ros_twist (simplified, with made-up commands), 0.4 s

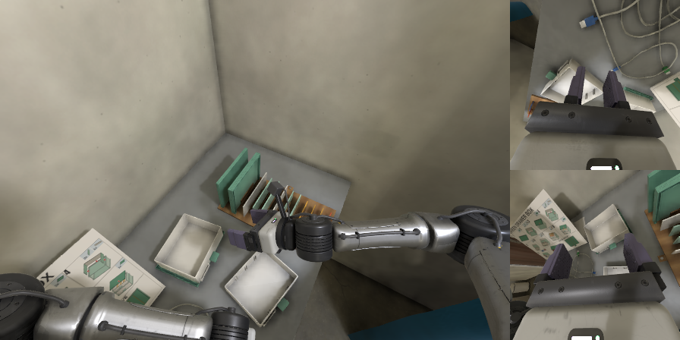R 473 -109 291, 65 61 -45, 48 -79 -38, 85. L 275 4 148, 0 0 -100, 49 87 0, 32. Base. Head -23 51. Camera 230 -30 820, 58 -25 -77, -39 -92 0

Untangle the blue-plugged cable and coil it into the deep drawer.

right_twist: {linear: {x: 0.001, y: 0.058, z: -0.032}, angular: {x: -0.28, y: -0.55, z: 0.28}}
right_gripper: {position: 0.085}
left_twist: {linear: {x: -0.032, y: 0.002, z: -0.042}, angular: {x: 0.00, y: 0.00, z: -0.70}}
left_gripper: {position: 0.032}
cmd_vel: {linear: {x: 0.000, y: 0.000}, angular: {z: 0.000}}
head: {pan: 0.00, tilt: 0.00}
